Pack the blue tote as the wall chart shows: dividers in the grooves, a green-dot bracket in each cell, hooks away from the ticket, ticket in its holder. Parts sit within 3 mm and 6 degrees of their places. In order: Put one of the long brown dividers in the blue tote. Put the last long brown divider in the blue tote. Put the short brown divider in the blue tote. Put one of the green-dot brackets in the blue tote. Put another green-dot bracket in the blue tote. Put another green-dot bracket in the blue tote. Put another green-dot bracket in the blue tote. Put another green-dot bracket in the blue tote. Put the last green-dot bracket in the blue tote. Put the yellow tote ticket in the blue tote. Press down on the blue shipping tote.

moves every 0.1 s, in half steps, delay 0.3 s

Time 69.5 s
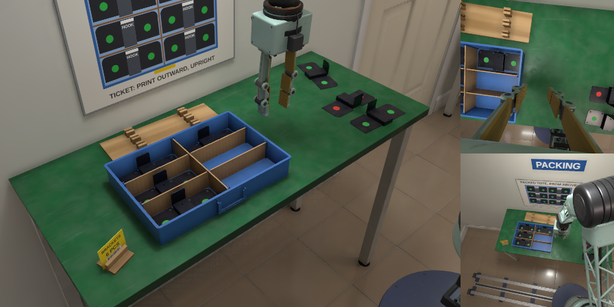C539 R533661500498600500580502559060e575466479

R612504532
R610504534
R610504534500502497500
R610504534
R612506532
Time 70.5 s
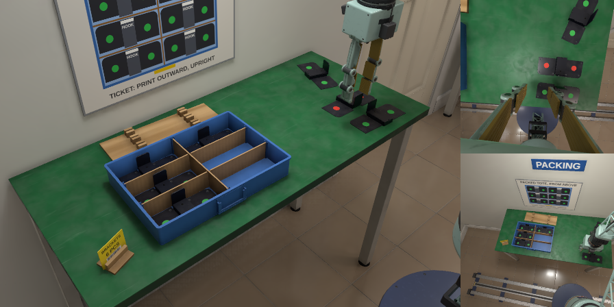C539 R591662516499600500582501557060e604461504

R533536509
R509526505
R497514503
hold
hold
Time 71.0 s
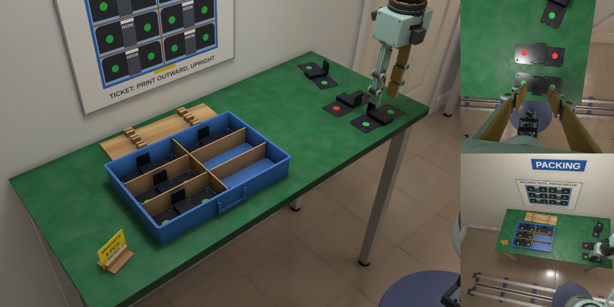C539 R608669521499600500582501557060e610467518

hold
R500520500
R500540500
R500554503
R500552500
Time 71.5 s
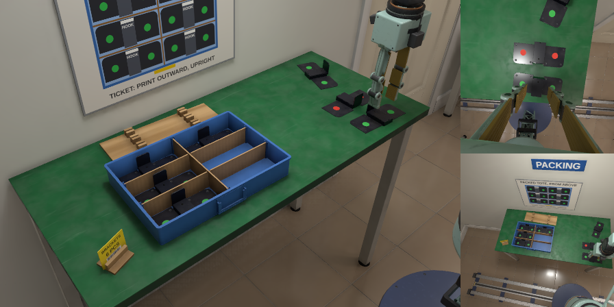C539 R607671521500600500582500557060e608469519

R500542500
R500532500
R502514499
hold
R500502500500500500490
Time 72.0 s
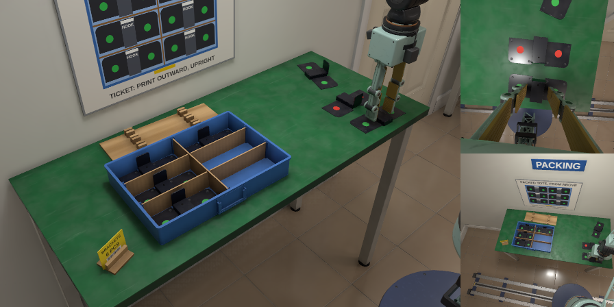C539 R607683521500600500582500557060e602481530

R500502500500500500460
hold
hold
hold
hold
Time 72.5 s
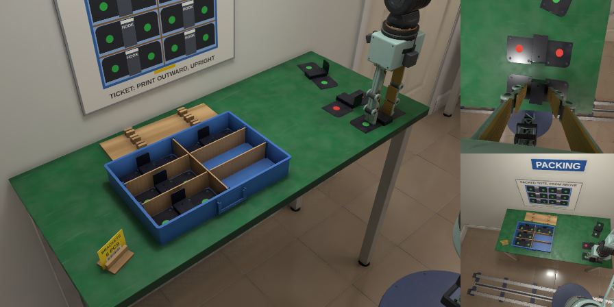C539 R607684521500600500582500557053e602482530

hold
hold
R500480500
R500456500
R499430498
R492420496
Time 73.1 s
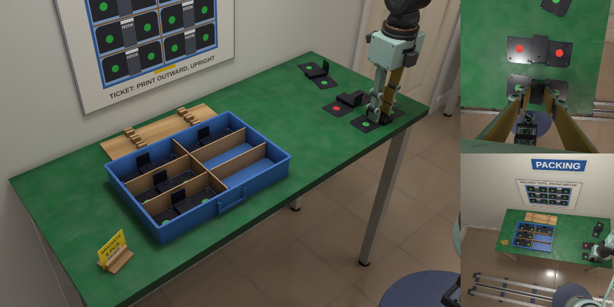C539 R607684521500600500582500557036e602481529

R466424484
R435436468
R409456458
R402470453
R399478456500498500500
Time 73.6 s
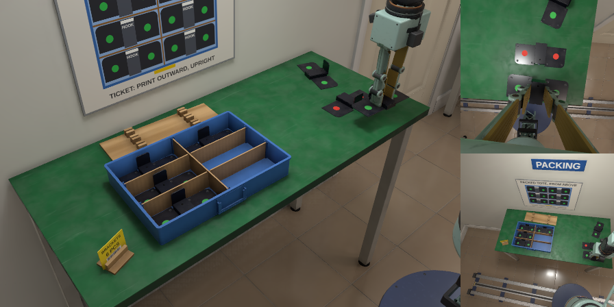C539 R603666519500600501582500557036e607463509

R395484454
R395490451500500503500
R396496448498500504500
R397496447
R396498448497500503500
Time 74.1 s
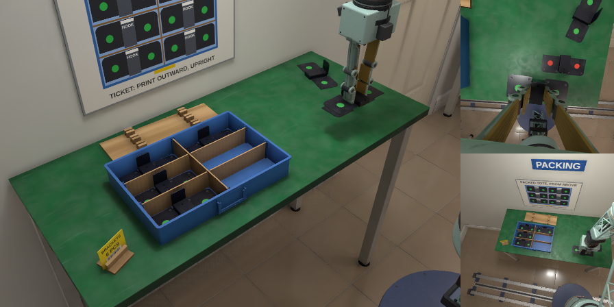C539 R578660508502600501581498558036e592459490

R396498448
R396502448
R398502449497498505500
R396502448
R397502450
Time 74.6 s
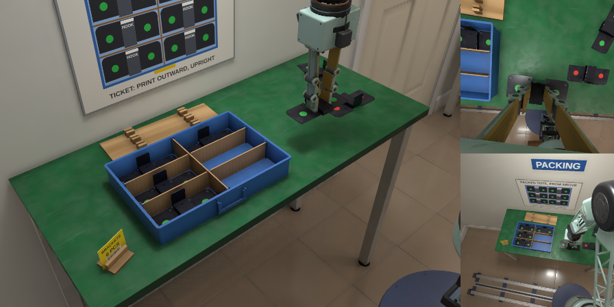C539 R551659496502600501581497558036e579462476

R397504450498498504500
R397508450
R396508448
R397512450498498504500
R399514453
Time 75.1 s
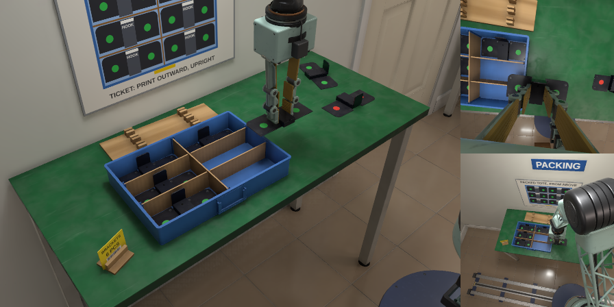C539 R525659484502600501580498560036e566467465

R415522459
R435528468
R462532482
R485528494
R497518500
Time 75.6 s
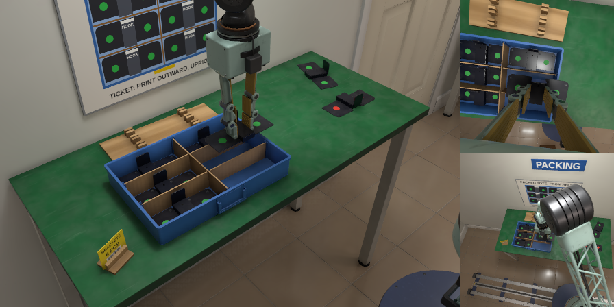C539 R501663473502600501580498560036e554476457

hold
hold
hold
R499514498
R500530497
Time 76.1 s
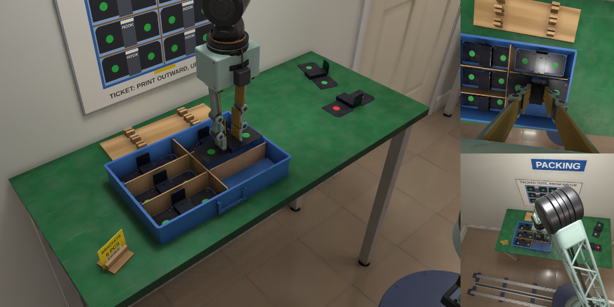C539 R498668471500600500580500560036e551479457

R499542498
R500544500
R500546500
R500546500
R503536500
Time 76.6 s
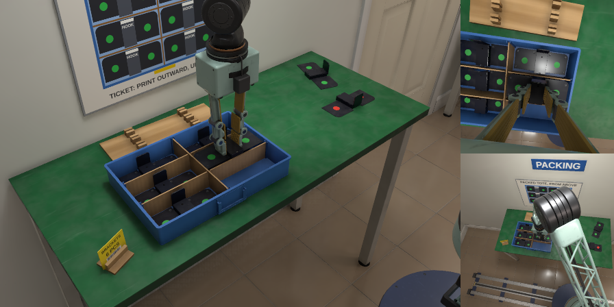C539 R498674471501600500580499560036e547484458

R500524500
R500510500
R500504500
hold
hold
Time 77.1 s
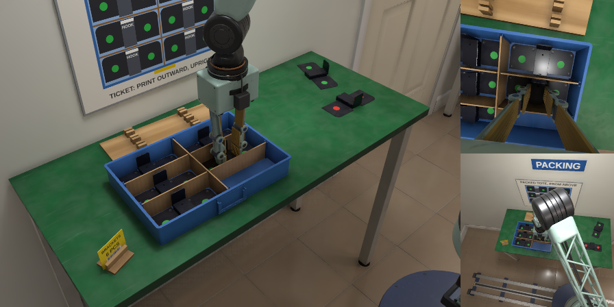C539 R498683471500600500580500560036e542490459

R500500500
hold
hold
hold
R500500500500500500524
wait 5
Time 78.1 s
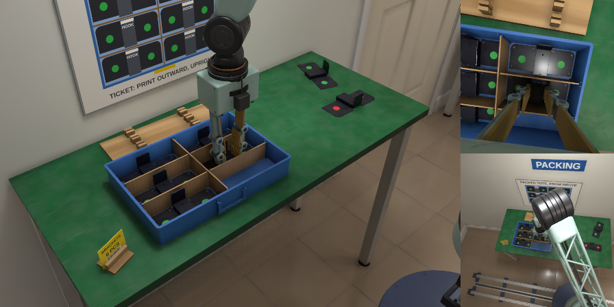C539 R498683471500600500580500560050e542490459

R500492500
R500474500
R500450500
R500426500
R509420514500496500500
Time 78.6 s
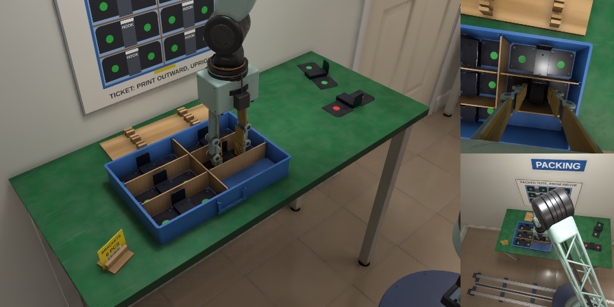C539 R498681471500600500580500560060e543488459

R528432544499486498500
R547456576499478498500
R556474591499472498500
R560482595499470498500
R561490597500470497500
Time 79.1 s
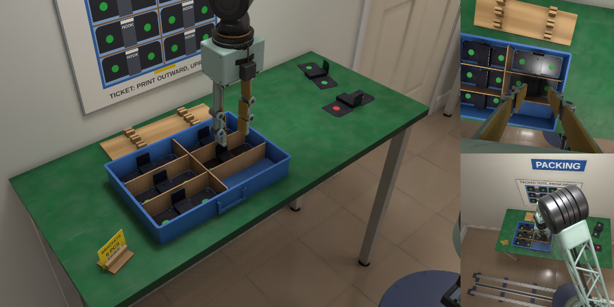C539 R503664479499600500574500567060e556475462

R560494598502470499500
R561494597503470497500
R563496599503470497500
R561498597503470497500
R561500597503470497500
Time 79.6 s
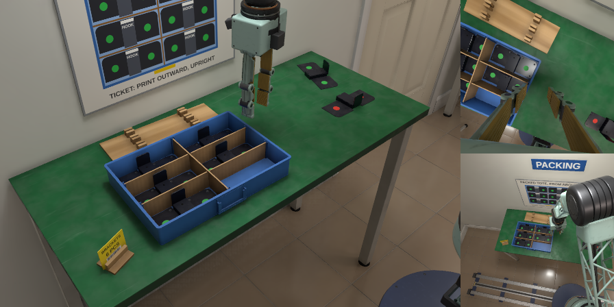C539 R519661504499600499553502585060e568471479

R561500597503470497500
R560502598503468497500
R561502600503468497500
R561502597503470497500
R561502597503472497500
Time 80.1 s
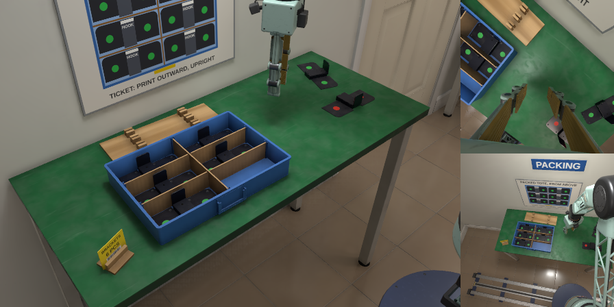C539 R535660528499600498528502596060e579471496

R560504598504470499500
R561506600504470499500
R563506599506470498500
R560508598505470496500
R559510597503470497500
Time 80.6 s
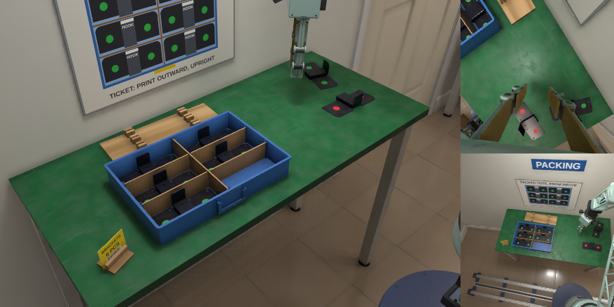C539 R551661553499600498501502600060e591473512

R559514597503470497500
R558520592504472499500
R548528577504476499500
R534534555504484499500
R517532527504492499500
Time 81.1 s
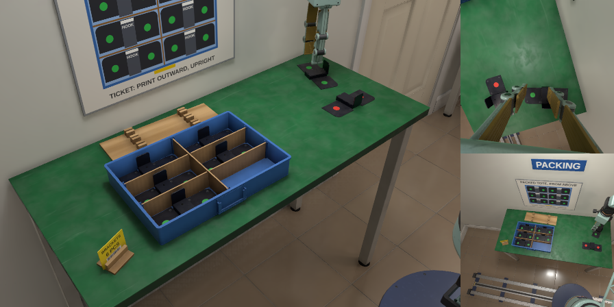C539 R567664578499600498474501596060e601479527

R505526509
R498514501
R497504500503500497500
hold
hold
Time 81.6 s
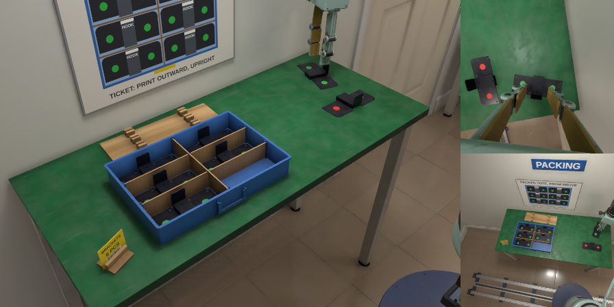C539 R572671585499600499466501594060e603484534

R500520500
R500540500
R500556500
R500552500
R498542501
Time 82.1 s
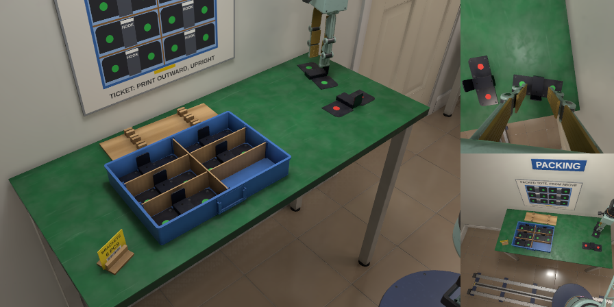C539 R572674585500600500466500594060e601487535

R498532501
R500516500
hold
hold
R500502500500500500490
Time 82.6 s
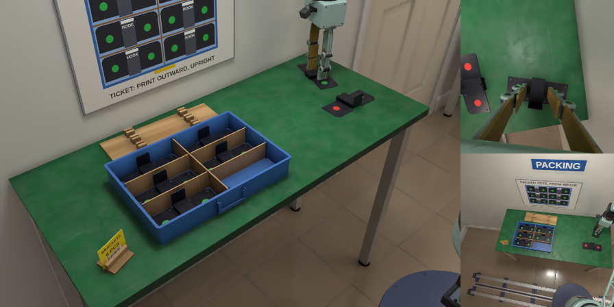C539 R572684585500600500466500594060e598494540

R500502500500500500490
R500502500500500500490
R500502500500500500490
R500502500500500500490
R500502500500500500478
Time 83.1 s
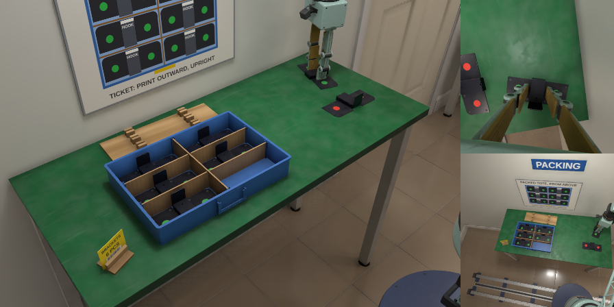C539 R572684585500600500466500594050e598494540

hold
hold
hold
hold
R500480500
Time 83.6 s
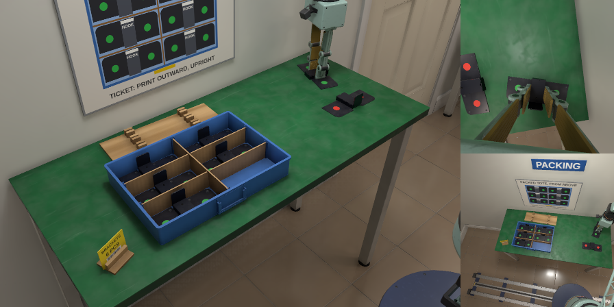C539 R572684585500600500466500594036e598494540

R500456500
R500430497
R496420493500498500500
R485424463499486498500
R470438432499472498500
R458458411499464498500
R456472402497460497500
